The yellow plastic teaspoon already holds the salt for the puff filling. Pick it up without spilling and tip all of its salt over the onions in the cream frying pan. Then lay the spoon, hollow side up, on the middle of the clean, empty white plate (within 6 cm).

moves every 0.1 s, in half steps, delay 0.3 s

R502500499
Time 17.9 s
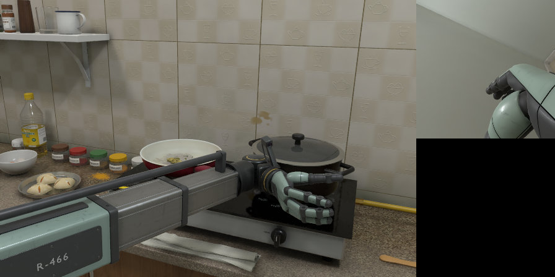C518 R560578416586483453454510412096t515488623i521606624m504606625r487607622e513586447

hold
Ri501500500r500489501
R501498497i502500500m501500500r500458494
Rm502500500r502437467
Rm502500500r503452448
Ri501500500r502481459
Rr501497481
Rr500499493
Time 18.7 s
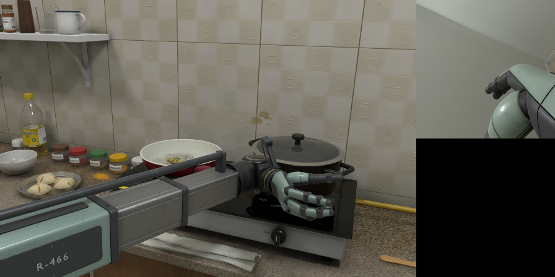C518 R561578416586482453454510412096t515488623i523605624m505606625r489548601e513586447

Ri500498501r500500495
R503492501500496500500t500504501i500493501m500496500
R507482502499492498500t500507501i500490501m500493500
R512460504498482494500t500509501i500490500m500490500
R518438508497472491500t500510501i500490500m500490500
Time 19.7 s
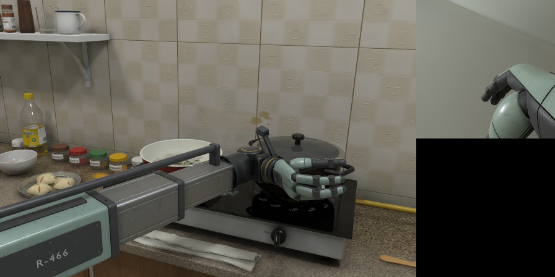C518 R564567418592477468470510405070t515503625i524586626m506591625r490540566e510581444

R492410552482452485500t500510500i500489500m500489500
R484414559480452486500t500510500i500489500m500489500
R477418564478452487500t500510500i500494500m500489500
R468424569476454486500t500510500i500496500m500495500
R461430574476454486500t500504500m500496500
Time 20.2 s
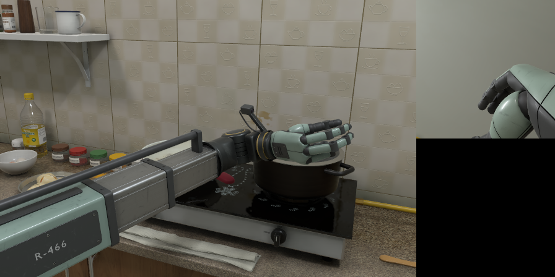C518 R565550427594467499500503400040t515517625i524571626m506575625r490540566e501570437

R454438579474454486500m500499500
R448442583472456487500t500505498i500497499m500496499r500500499
R442450585470456488500t500502500i500500499m500499500r500500499
R436456587470458488500i500501500r501500500
R430462588470458488500r500500501
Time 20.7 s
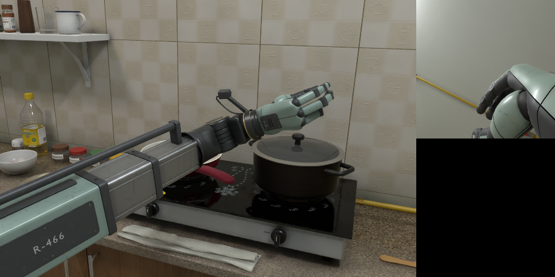C518 R557533444584462538534484407021t515528625i524563626m506564625r490540566e491564433

R424470588468460488500
R419478587466460489500
R415484587466460489500
R410490584466460489500
R409498583464462488500
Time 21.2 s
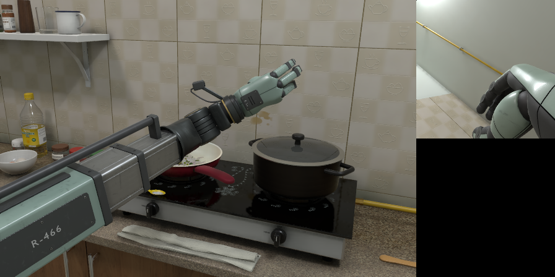C518 R543525464566467567556462426019t515530625i524564625m506563625r490540566e481560431

R406506580462464489500
R403512578461464487500
R402520575462466489500
R400526571459466487500
R400534565459468487500
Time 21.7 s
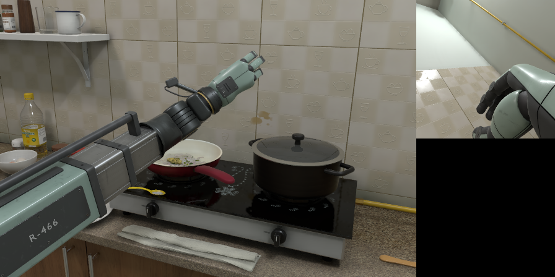C518 R523525482544483588568442455018t515530625i524564625m506563625r490540566e472558429

R400540558457468488500
R400546554457470488500
R401550549457472488500
R405556543457474486500
R406560539455474487500
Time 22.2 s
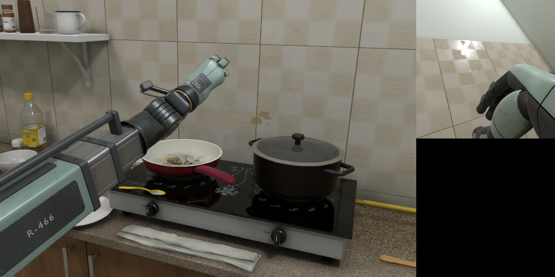C518 R502532496522506597569428489018t515530625i524564625m506563625r490540566e463557428

R409564531455476487500
R411566524453478488500
R417570518453480488500
R423574511452480486500
R431578504452482486500
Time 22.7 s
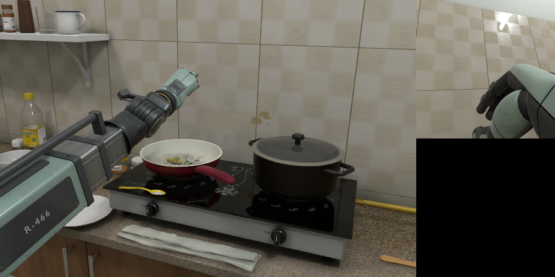C518 R482545505507535593561424524018t515530625i524564625m506563625r490540566e455556428

R435578498452484486500
R443578491451486484500
R450578485451488484500
R456578480450488485500
R462578473450490485500
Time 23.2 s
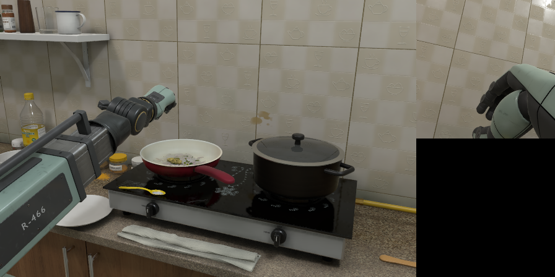C518 R466562506501563577549432555018t515530625i524564625m506563625r490540566e447556428

R472574470451494484500
R479570465453496483500
R488556466459498487500
R492540473469498490500
R498524482478500493500
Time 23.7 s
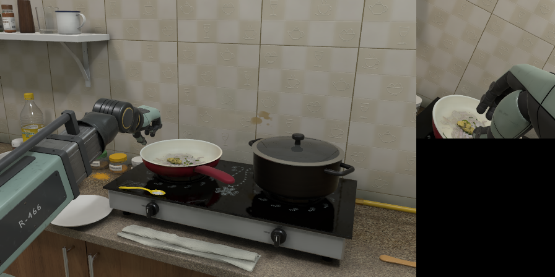C518 R458579501506585552537450578018t515530625i524564625m506563625r490540566e441556429

R500512489
hold
hold
hold
hold
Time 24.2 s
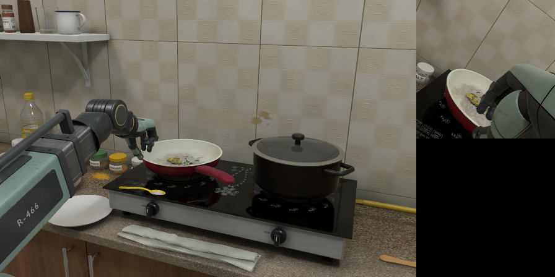C518 R457586496511593536534463586018t515530625i524564625m506563625r490540566e438556429

hold
R504496499
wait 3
R497508499497500499500
R494520500491500499500
R484542502482500498500
R474560503473500497500
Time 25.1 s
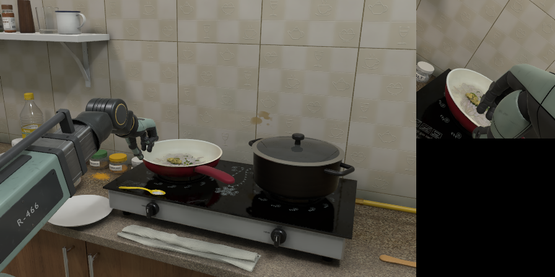C518 R457586496511593535534463586018t515530625i524564625m506563625r490540566e438556429

R468578505466500495500
R469586509462500495500
R480584516463502499500
R492574520468502501500
R501562521476502505500
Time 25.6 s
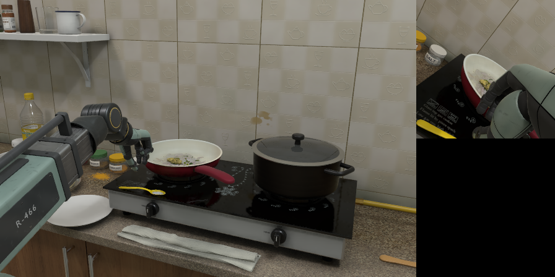C518 R452597496513597521533476591018t515530625i524564625m506563625r490540566e435559434

R506552517484502504500
R506540511491500503500
R504530505
hold
hold
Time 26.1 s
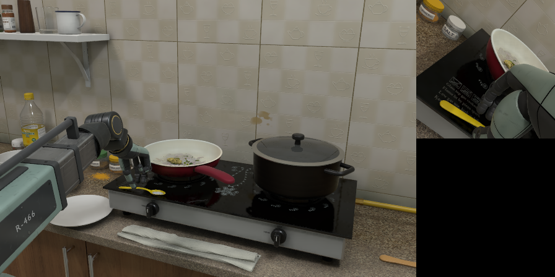C518 R451611499513599502535494594018t515530625i524564625m506563625r490540566e433565446

R502500499
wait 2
Rt500505500i500496500m500496500
Rt500506500i500495500m500495500
Rt500506500i500494500m500495500
Rt500502499i500498499m500499499
Rt500504498i500499499m500499499r500500498
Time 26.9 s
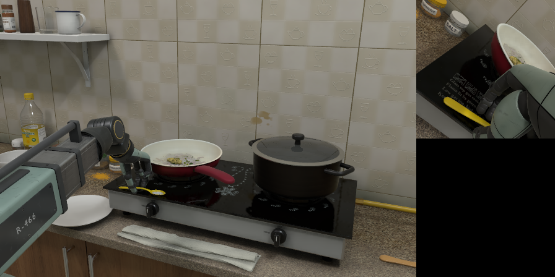C518 R451614500512599501534495594017t515531625i524563626m506562626r490540566e434568447

Rr500500497
Rr500500497
Rr500500497
Rr500501498
hold
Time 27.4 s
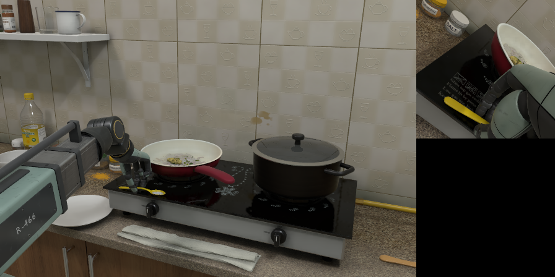C518 R451615499512599501534495594009t515534624i524559625m506558625r490540565e434568447

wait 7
R502492499
R501480497
R499460492
R497440486
R499420485
R501408491
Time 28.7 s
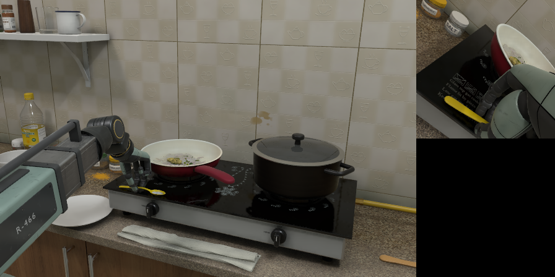C518 R451614500512599501534495594007t515536624i524559625m506558625r490541562e434567447

R503408503
R506416511
R507436512
R506454511
hold
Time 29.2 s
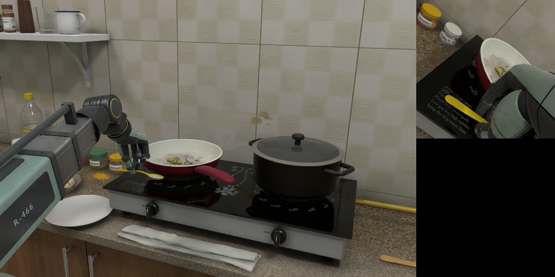C518 R450599498512599501534495594007t515536624i524559625m506558625r490541562e433555446

R503488503
hold
hold
hold
R505496509501502502500
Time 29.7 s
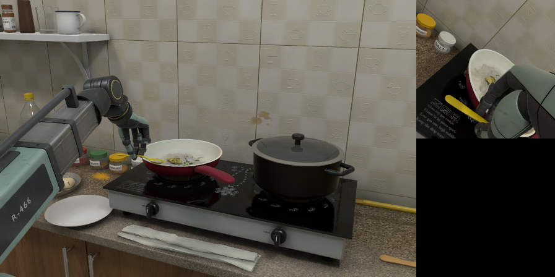C518 R451590500512599501534495594007t515536623i524559625m506558625r490541562e434548449

R508496523503504503500
R516492549507508506500
R523490573510512511500
R530486598514516514500
R534484611518518519500
R540480615522520524500
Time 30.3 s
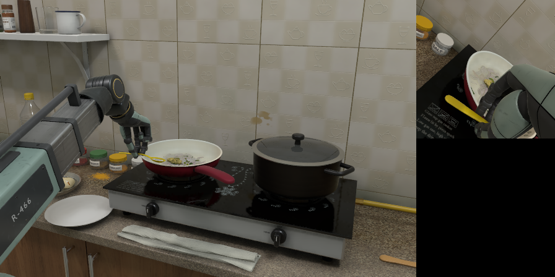C518 R452589503511599502536494593007t515536623i524559625m506558625r490541562e435547452

R542476614526520529500
R544474601530518534500
R542474585531516538500t500501500
R541474559530514540500
R539476541530510540500
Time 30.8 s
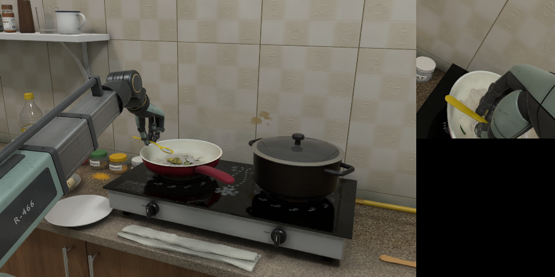C518 R458586525498599514549489587007t515536623i524559625m506558625r490541562e443546469

R535478521530508540500
R534480507530504542500
R534482494530502542500
R535484485530502542500
R533488479530502542500
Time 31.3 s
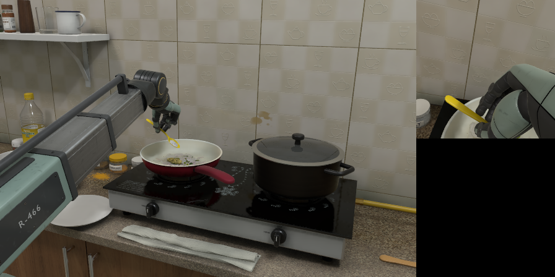C518 R464582539476592532559487580007t515536624i524559625m506558625r490541562e456546475

R534490477530500542500
R535492474530500542500
R535496474530500542500
R537500474530500542500
R537502474530500542500
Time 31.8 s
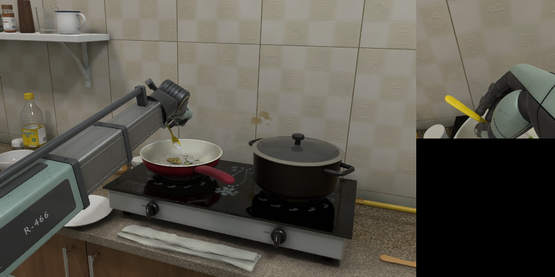C518 R470578538451570552564489576007t515536624i524559625m506558625r490541562e469553467

R537506474530500542500
R535508474529500543500
R533510475528500541500
R530512478525500538500
R525510482519500529500
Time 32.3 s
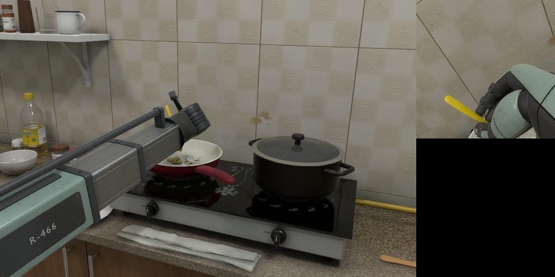C518 R476577533434541563567492574007t515536624i524559625m506558625r490541562e480565459

R519506487514500520500
hold
R507500495
hold
hold
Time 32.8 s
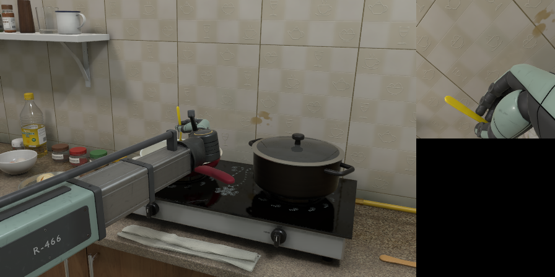C518 R481578530428514568568497573007t515536624i524559625m506558625r490541562e486576454

hold
hold
hold
hold
R497496497499500496500
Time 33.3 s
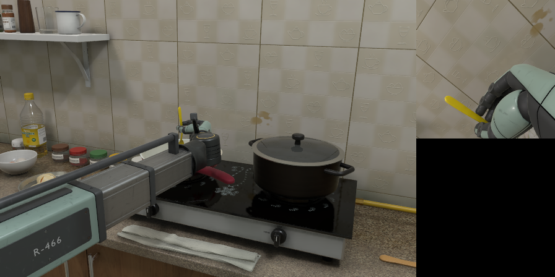C518 R482578529427511568568497573007t515536624i524559625m506558625r490541562e486578454

R492496496495498491500
R481492494489496483500
R474488493484494474500
R467484491479494467500
R462482490475492462500
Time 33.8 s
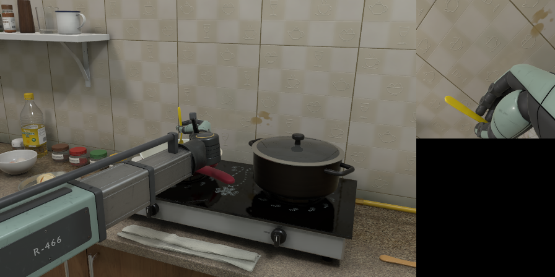C518 R481578529427513568568496573007t515536624i524559625m506558625r490541562e486577454

R458482490472492459500
R453482489473490457500
R447484490473490457500
R438488489475490456500
R427490486477490455500
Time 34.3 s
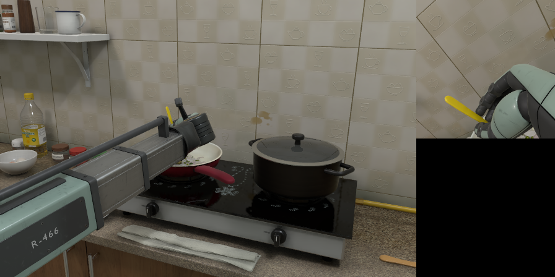C518 R475577528429535562564493577007t515536624i524559625m506558625r490541562e481566454

R415494482479488454500
R401498481481488454500
R390502479483488455500
R378506477485486454500
R369510474487486454500
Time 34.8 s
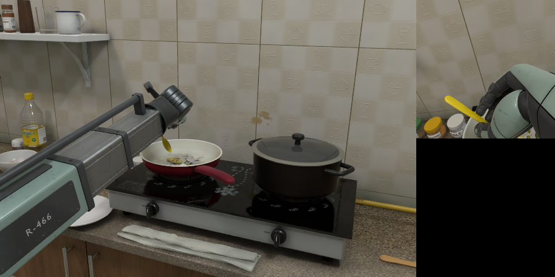C518 R462576525443568547554488583007t515536624i524559625m506558625r490541562e467553455

R360514473490484455500
R355516472492484454500
R354516473492484456500
R355520472492484456500
R359530471491484459500
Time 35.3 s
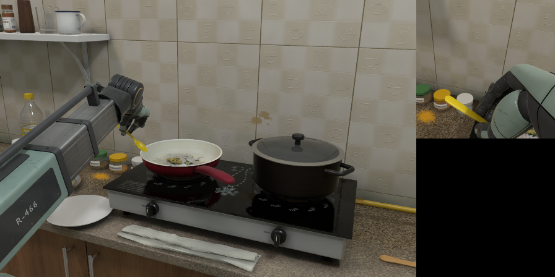C518 R438579520465587534541482589007t515536624i524559625m506558625r490541562e441548454

R366542473491486459500
R384566475491486463500
R408588476492490467500
R442610481491492476500
R469622486491494482500
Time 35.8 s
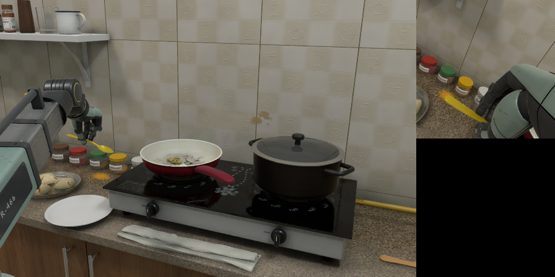C518 R412584515488596527527477594007t515536624i524559625m506558625r490541562e411550450

R494628489491496488500
R505628492492498490500
R512628493493500492500
R515624494493500494500
R517610494
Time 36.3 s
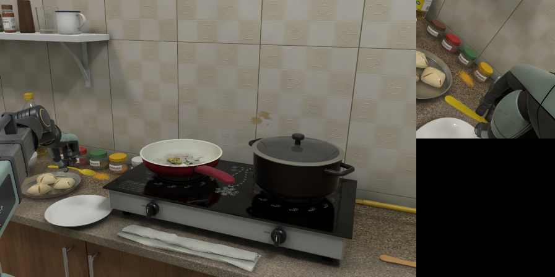C518 R397607511507598520516479597007t515536624i524559625m506558625r490541562e397566449

R517592494497500497500
R514568493
R511546494
R507526495
R506510498
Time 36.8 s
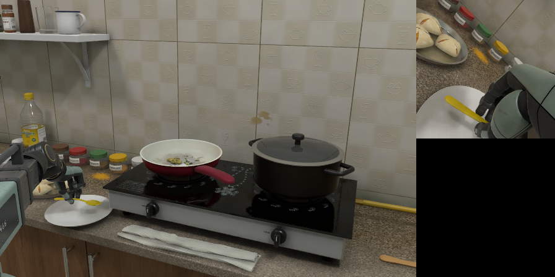C518 R400631510511598516515482597007t515536624i524559625m506558625r490541562e397584449

hold
hold
hold
hold
hold
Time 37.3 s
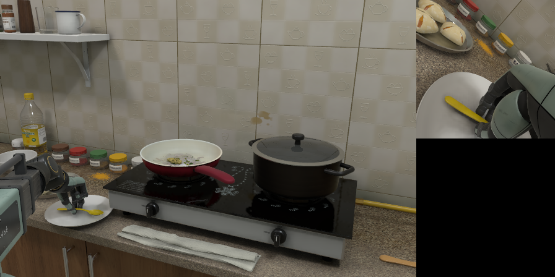C518 R401637509512598516515483597007t515536624i524559625m506558625r490541562e398589449

hold
Rt500499500
Ri500501500m500501500
Rt500499500
Rt500499500i500502500m500502500
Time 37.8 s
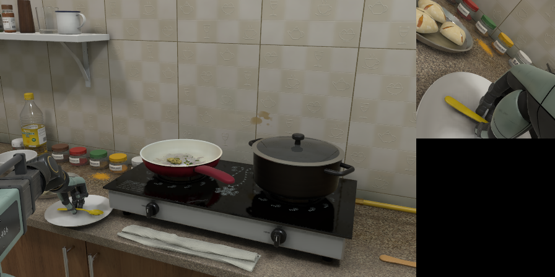C518 R401637509512598516515483597007t515536624i524559625m506558625r490541562e398589449

Rt500495500i500505500m500505500r500500502
Rt500491500i500508500m500509500r500499503
Rt500489501i500511501m500511501r500499503
Rt500488501i500511501m500511501
Rt500485500i500511500m500511500r500500501
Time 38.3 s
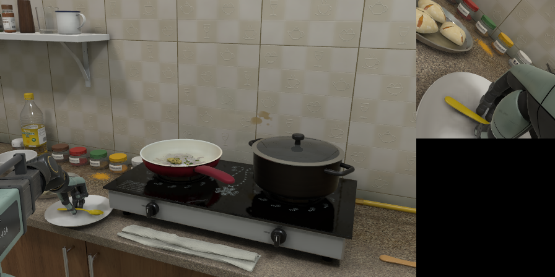C518 R401637509512598516515483597010t515535624i524561625m506560625r490541562e398589449

Rt501483500m500508500r500500501
Rt501485500
Rt501487500
hold
hold
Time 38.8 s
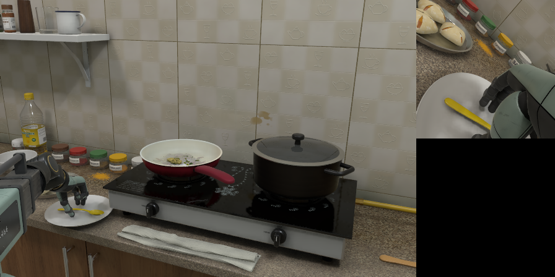C518 R401637510512598516515483597044t515519624i524578625m506578625r490540565e398589449

hold
hold
Rt501496501
R503498497
R503488497t501497501
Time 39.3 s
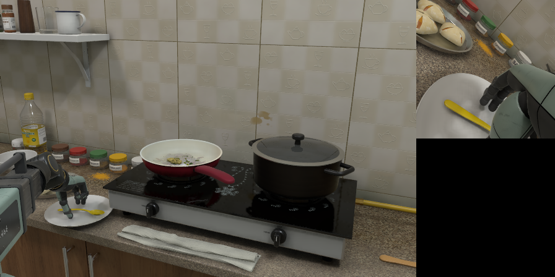C518 R401637510512598515515483597053t515511624i524579625m506579625r490540566e398589449

R502468495503498501500t501498500
R503444490505498502500t500501500
R504418482513498506500t499505500
R507402472519500510500t499505500
R506390464524498513500
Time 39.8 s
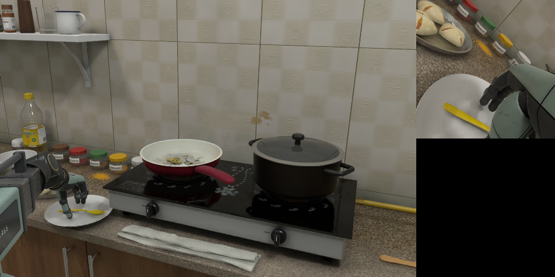C518 R401635509512598516514483597056t516509625i524579625m506579625r490540566e398588449

R506386459526498514500
R507390461526498514500
R506400464524498514500
R506420470519498512500
R505440479514500510500
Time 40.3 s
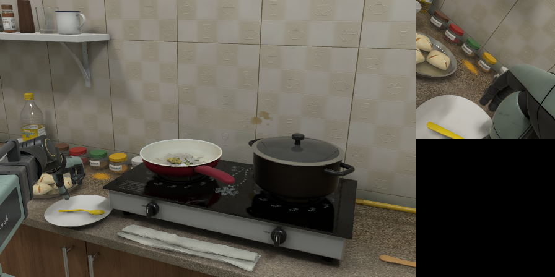C518 R401616505505596527515472595050t515514625i524579625m506579625r490540566e401576439

R505464485510500505500
R504480492
R503492497503500501500
hold
hold
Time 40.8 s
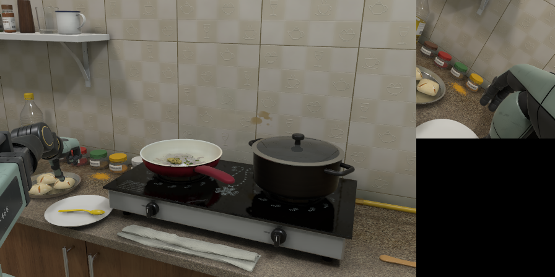C518 R402601500498592540517461591050t515514624i524579625m506579625r490540566e404568429

hold
hold
hold
hold
hold
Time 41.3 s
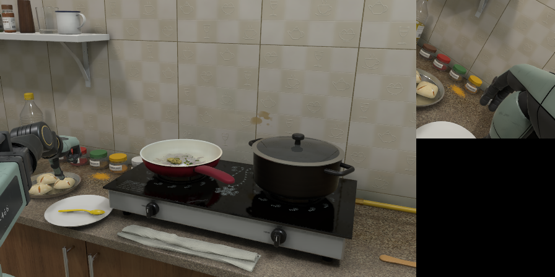C518 R402600499498591541517460590050t515514624i524579625m506579625r490540566e404568429

hold
hold
hold
hold
hold
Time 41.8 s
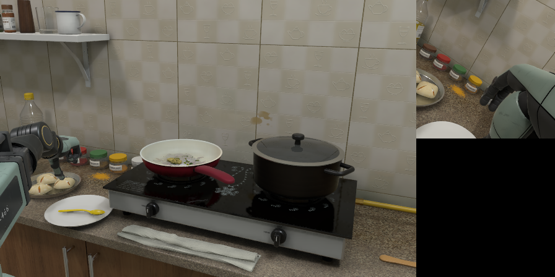C518 R402600499498591541517460590050t515514624i524579625m506579625r490540566e404568429

hold
hold
hold
hold
hold
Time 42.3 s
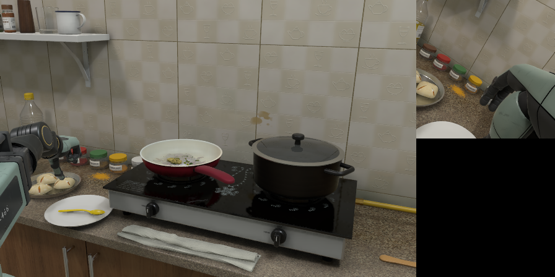C518 R402600499498591541517460590050t515514624i524579625m506579625r490540566e404568429

hold
hold
hold
hold
hold
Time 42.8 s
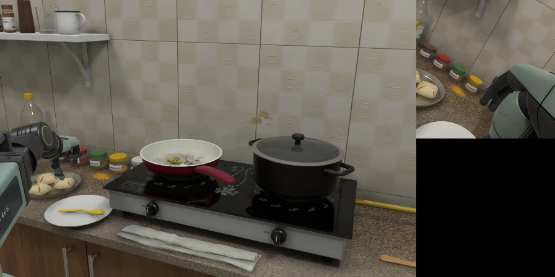C518 R402600499498591541517460590050t515514624i524579625m506579625r490540566e404568429

hold
hold
hold
hold
hold
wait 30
done
